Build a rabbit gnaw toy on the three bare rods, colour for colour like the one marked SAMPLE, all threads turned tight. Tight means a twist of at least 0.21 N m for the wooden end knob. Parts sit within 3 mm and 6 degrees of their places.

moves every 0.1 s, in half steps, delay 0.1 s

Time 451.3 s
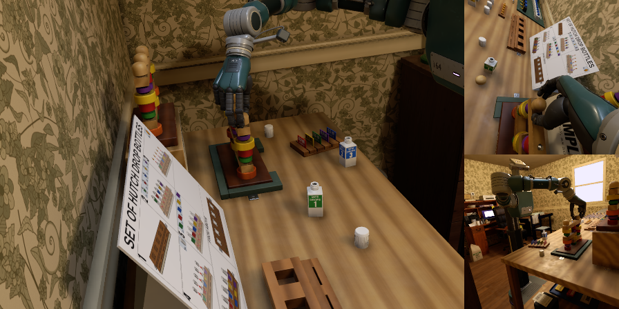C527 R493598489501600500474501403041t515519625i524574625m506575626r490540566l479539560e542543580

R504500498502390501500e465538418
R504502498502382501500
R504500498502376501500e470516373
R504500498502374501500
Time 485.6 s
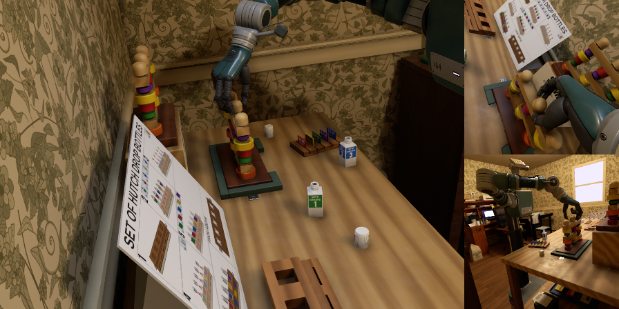C527 R490597508501600500437501422040t515519624i524574626m507574625r490540566l479539559e551537594

R503500500500410500500e473548476
R502500497500404500500
R502498497502394501500e456534434
R505500496502384501500
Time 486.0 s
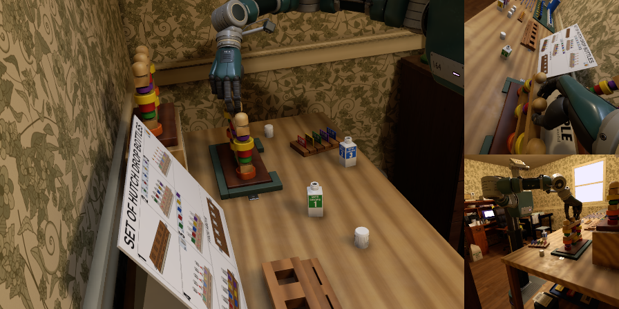C527 R490597509501600500493500400040t515519624i524574626m507574625r490540566l479539559e546545589

R505500496502378501500e450514391
R505500496502376501500
R504498498502376501500
R506498499502388501500e473496380
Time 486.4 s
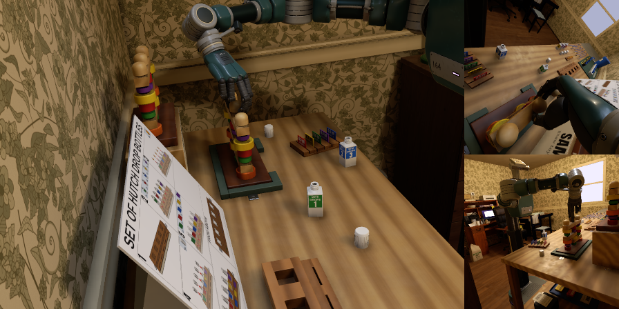C527 R490597508500600500569500427040t515519624i524574626m507574625r490540566l479539559e536549570

R506498499503430500500
hold
R502500504m500501500
hold
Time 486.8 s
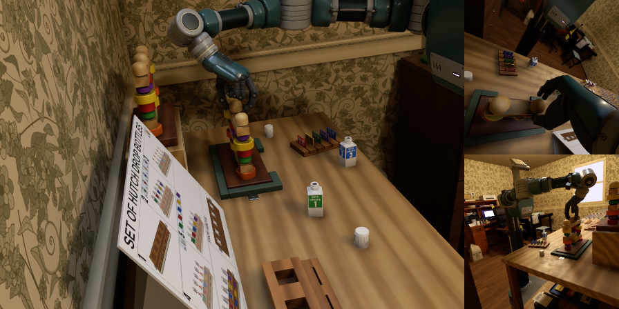C527 R490597508501600499596499472040t515519624i524574626m507574625r490540566l479539559e533549555

hold
hold
Rt500501500i500499500
Rt500507500i500493500m499494500
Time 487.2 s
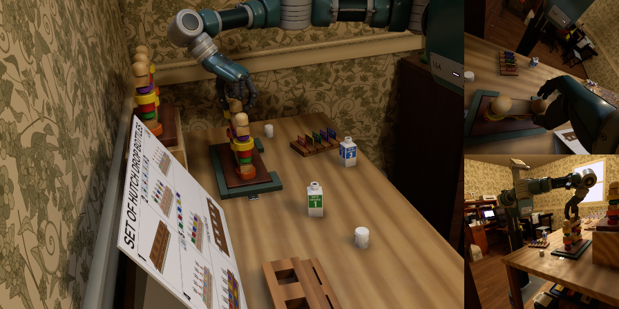C527 R490597508500600500596500471040t515519624i524574626m507575625r490540566l479539559e533549554

R501500498500504500500t500512500i500488500m499488500
R501500498500508500500t500511500i500494500m500488500
R504500498500510500500t500498500i500494500m500495500
R505500496502512501500t501506498i499496499m500499499
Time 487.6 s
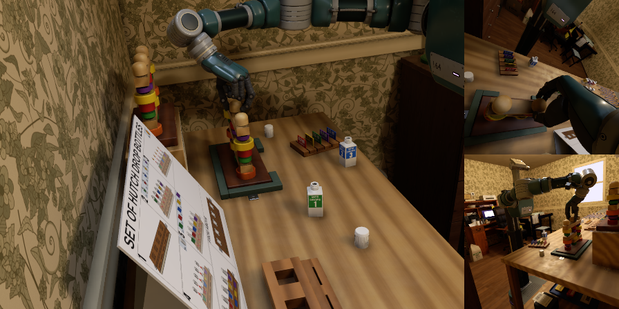C527 R489597508500600500595500469026t515525625i524566626m506566626r490540566l479539559e533549554

R504500498500514500500t502515496i499493498m500496498r500500498l500501499
R503498500500518500500t503523494i498491497m500493497r500500497l501500497
R503498500499524502500t503524493i498490497m500492497l501501497
R504498498499546502500i498489497r500500497
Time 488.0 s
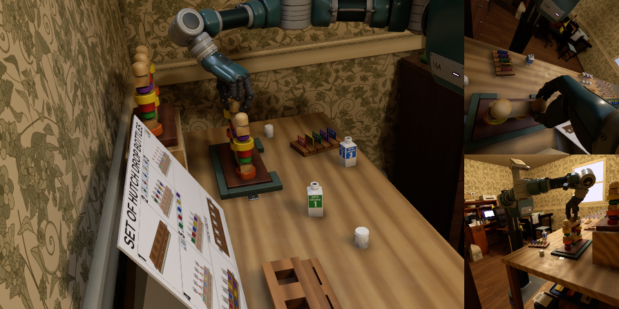C527 R489597508500600500592500460025t514525624i524565626m506565625r490540564l479539558e533549557

R504498498500574500500m499491497r500500497l500500498
R503498500500592500500t503522494l500500498
R503498500500598500500r500500497l500500498
R503498500499598502500
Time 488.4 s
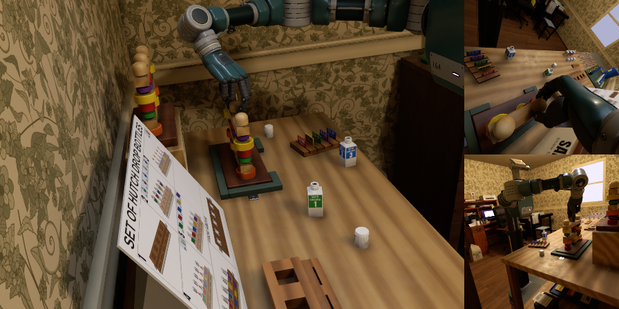C527 R489597508500600501565501424024t514526624i524565626m506565625r491540561l479540555e537550571

R503498500499600502500m500491496r500501497l500501498
R503498500500600500500
R503498500500600500500
R503498500499598502500t505521493r499501499l500501499
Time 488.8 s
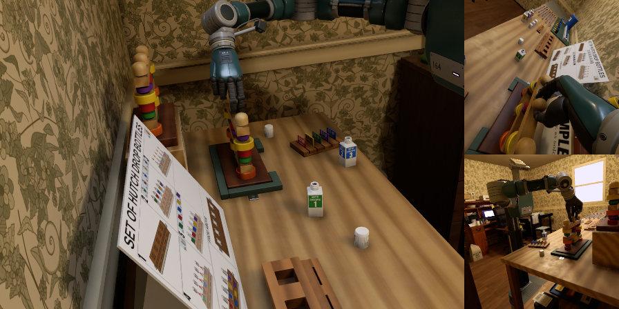C527 R489597508501600501501501400024t513526624i524565626m506565625r491541557l479541552e545550588

R503498500499598502500
R503498500500598500500
R504496498500600500500t505520494i498488496r500501499l500500499
R502496497500600500500
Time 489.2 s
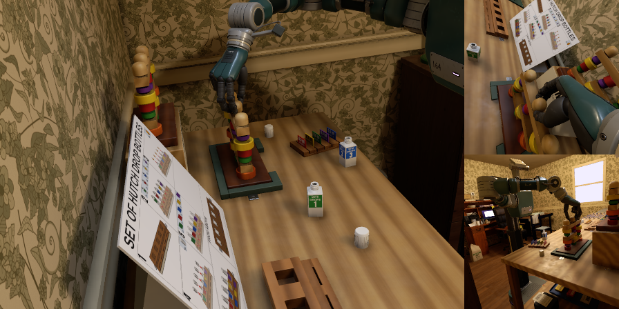C527 R489597508502600500437501422024t514527624i524565626m506566625r490542557l478542552e551543595

R502496497499600502500
R502496497499600502500
R502496497499600502500
R500496497500600500500
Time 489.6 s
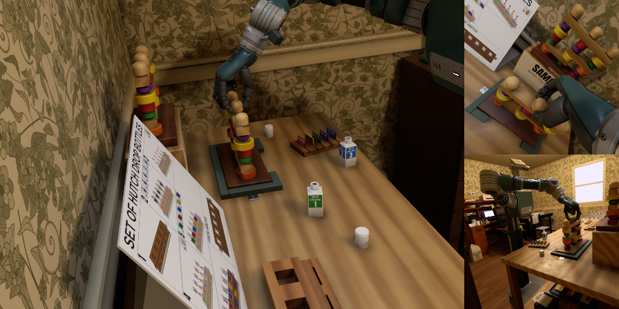C527 R490597508501600497401501489024t514526624i524565626m506565625r490543556l478542551e547537587

R500496497500600500500
R501496496502600501500
R502496497502600501500
R501496498500600500500
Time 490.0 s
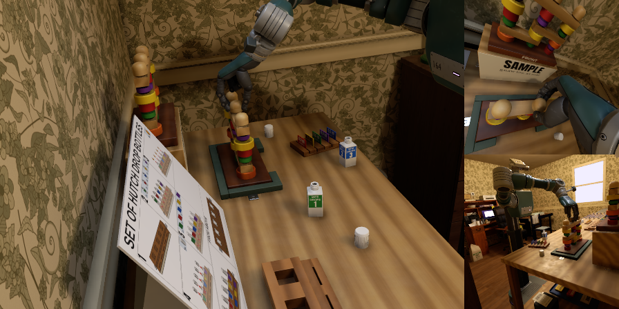C527 R489597509500600496412501548024t514526624i524565626m506565625r490543556l478542551e541536575

R501496498500600500500
R502496497501598498500
R502496497501598498500
R504498498500600500500
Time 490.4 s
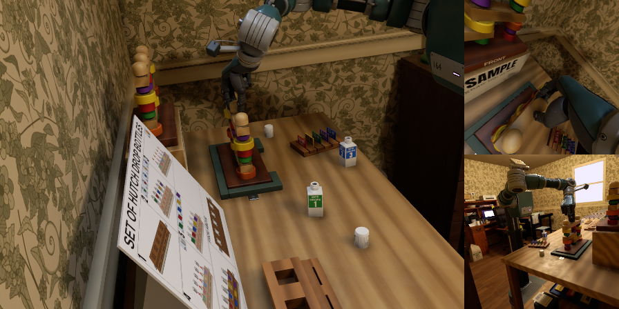C527 R489597509498600497463501593024t514526624i524565626m506565625r490543556l478542551e535539560

R504498498500600500500
R502496497500588500500
R502496497500554500500
R501496498
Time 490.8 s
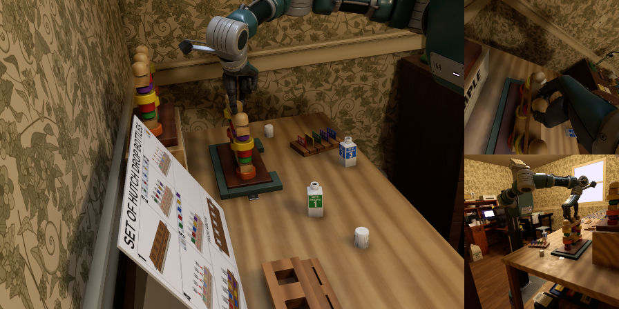C527 R489597509497600500528501596024t515526624i524565626m506565625r490543556l478542551e534537547

hold
hold
R501496498501496498500t503514497i499492498m500494498e506484492
R501496498503492500500t501503500i500498500m500499500e507478487
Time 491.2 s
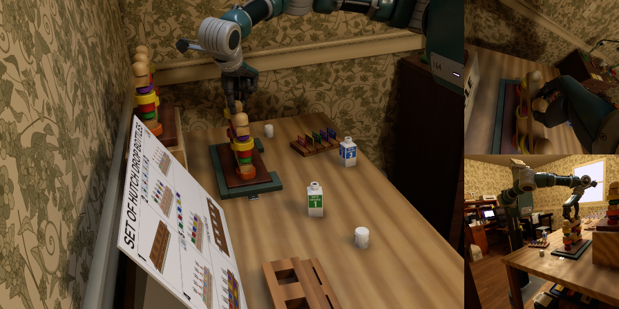C527 R489597509497600500537501593024t515526624i524565626m506565625r490543556l478542551e534537546

R502496497502486501500t500499500i500501500m500501500
R504496498500476500500t500499500i500501500m500502500e507476500
R501498498500440500500t500498499i500501499e515454513
R501498498502404501500t500498500i500502500m500502500
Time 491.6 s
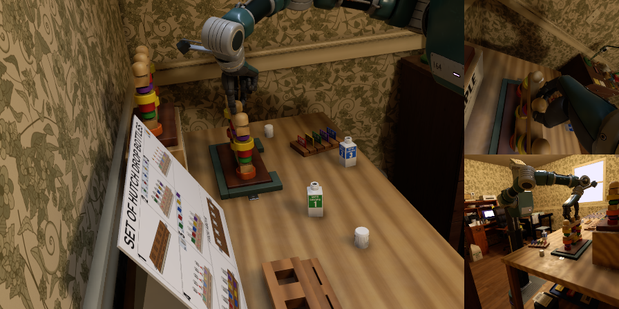C527 R489597509497600501527500596028t515524625i525567626m506567625r490543556l478542551e535532545

R506498499503382500500t500494500i500508500m500506500r500499502l500499501e521458564
R503498500501378498500t500495500i499507500m500508500r500497503l501497503
R503498500501380498500t500497500m500505500r500498506l501498505
R501498498502380501500m500501500r500499504
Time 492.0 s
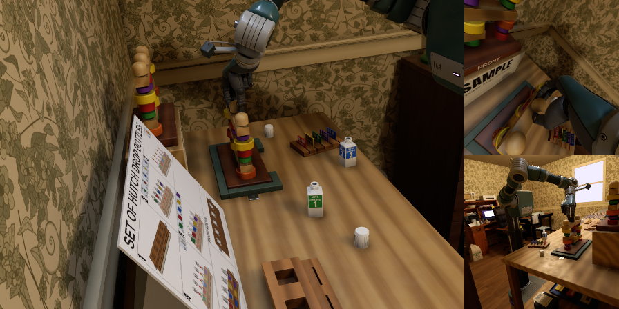C527 R489597509498600499454500589039t515519624i524573626m506573625r490541558l478540552e540523556

R501498498502380501500r500500503l500500502e529508607
R501500498502380501500r500500502l500500502
R501500498502384501500r500500502e535526602
R503500500500388500500r500500502
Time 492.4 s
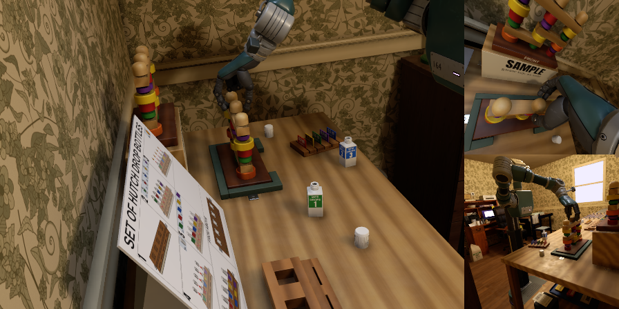C527 R489597508500600499403500525041t515519624i524575626m506574625r490540562l478539556e546524577

R501498498500398500500r500500502l501500502e528530567
R500498500499410502500r500500502
R498498499499418502500r500500502
R500500500500422500500l500500501
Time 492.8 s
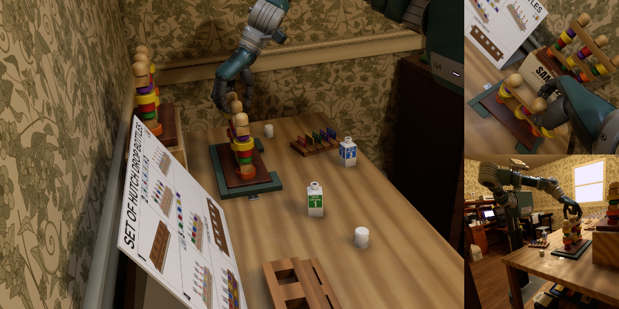C527 R490597508501600500411500454041t515519624i524575626m506574625r490540565l479539559e552530591

R501500498500424500500e495536511
R501500498500424500500
R501498498500420500500
R501502498500414500500
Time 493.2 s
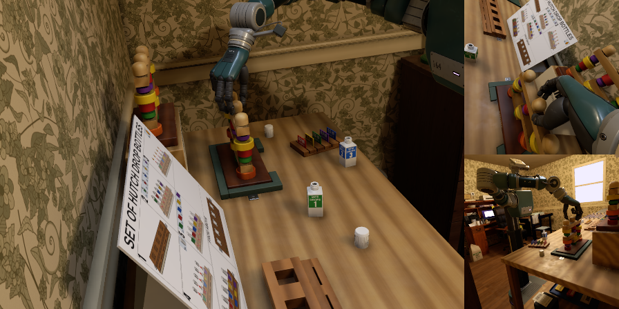C527 R489597508501600500448500415041t515519624i524575626m506574625r490540566l479539559e551537593

R502500497502406501500e463542456
R502500497502394501500
R503498495500384503500e450528412
R505500496500378500500
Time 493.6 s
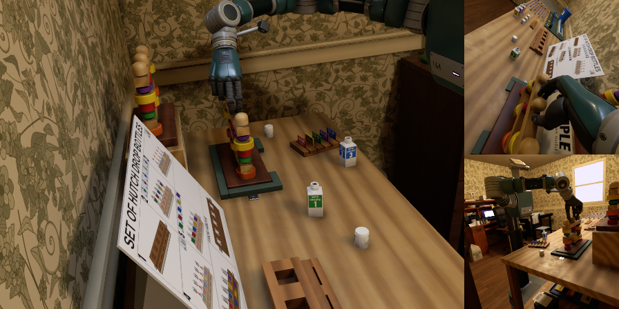C527 R489597508501600500520500402041t515519624i524575626m506574625r490540566l479539559e541547581

R505500496502378501500e452508375
R504502498502378501500
R504498498502386501500
R506498499503424500500
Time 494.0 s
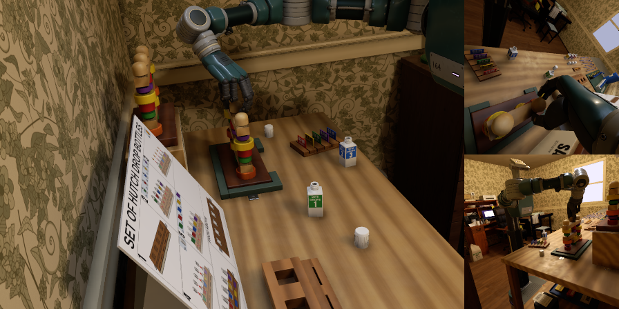C527 R489597508500600499581499442041t515519624i524575626m506574625r490540566l479539559e535549564

hold
hold
R502500501503500502500
hold
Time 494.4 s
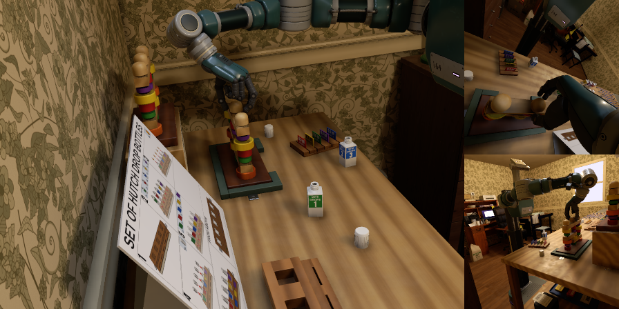C527 R489597508501600499596499472041t515519624i524575626m506574625r490540566l479539559e533549554

hold
R504498498
hold
R504498501500502500500t500506500i500494500m500495500
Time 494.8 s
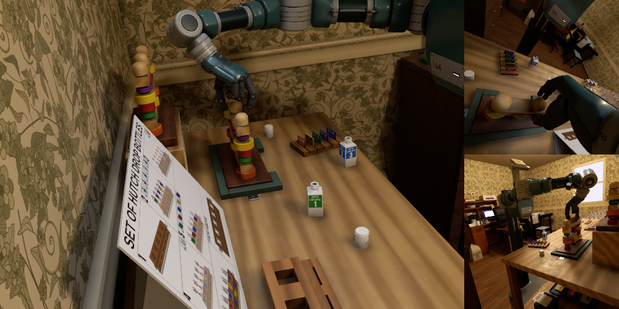C527 R489597508500600500596500472041t515519624i524575626m506574625r490540566l479539559e533549553

R506500502500504500500t500512500i500488500m500489500
R506500502500508500500t500509500i500491500m500491500
R506500499500510500500t501505499i500498499m500499499r500500499
R506500499500512500500t502511497i499498498m500499498r500500497l500500498
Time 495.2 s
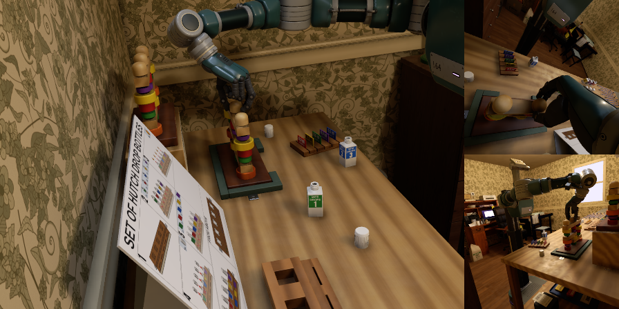C527 R490597509500600500595500469027t514525625i524566626m506566626r490540566l479539559e533549555

R504500498500514500500t503519494i499494497m500495497l501500497
R504498498500518500500r500500497
R505498496500524500500t503519495i499491498m500492498r500500497l501501497
R506498499500542500500t503518495r500500497
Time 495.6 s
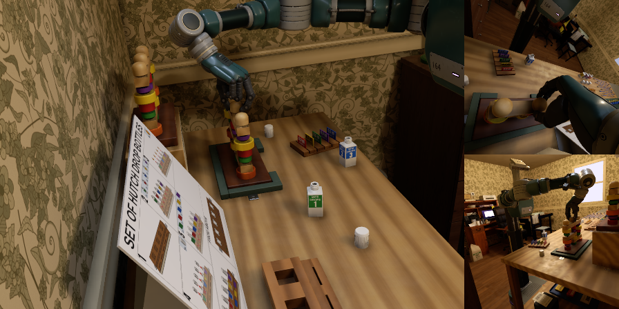C527 R489597509500600500591500460025t514527624i524567624m506567624r490540563l479539557e533550558

R504498498499570502500r500500497l500500498
R503498500499590502500r500500497l500500498
R503498500498598499500l500500498
R503498500498600499500
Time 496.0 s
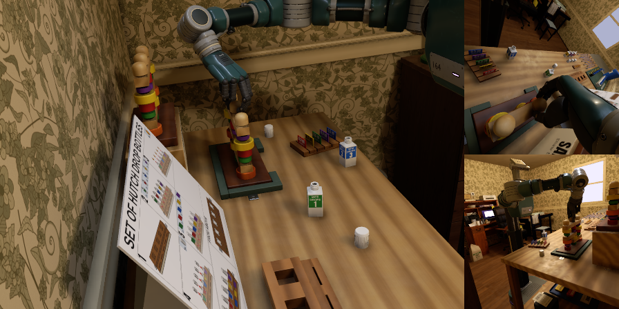C527 R489597509499600501566501425024t514527624i524566625m506566625r490540559l479540554e536551571

R503498500500600500500m500492497r500501498l500501498
R501496498500600500500
R501496498500600500500
R501498498499602502500r499501499l500501499
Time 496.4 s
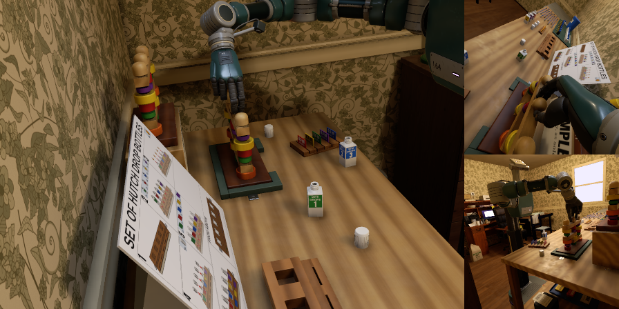C527 R489598508501600501504501400024t514527624i524566625m506566625r491541557l479541552e544550587

R503498500499600502500
R504496498499600502500
R502496497500598500500t503518495r500502500
R502496497500600500500
